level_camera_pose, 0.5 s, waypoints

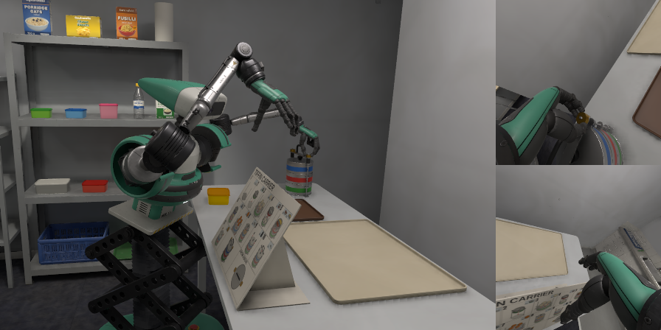R 79 142 1131, 0 100 0, 92 0 -39, 96, tips 15 -12 123, 21 106 124, 4 106 125, -13 107 122, -28 104 102. L 300 349 1906, 1 100 0, -98 1 22, 18, tips 15 -31 124, 24 -64 126, 6 -63 125, -10 -43 56, -22 -42 51. Base. Camera 1312, 1 21 98, 100 -3 0
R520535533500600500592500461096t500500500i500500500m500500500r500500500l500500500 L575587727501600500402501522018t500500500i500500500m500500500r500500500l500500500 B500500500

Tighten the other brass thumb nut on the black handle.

R520535532 L575587726501600500406501533003t497474490i498515495m500510495l501501500
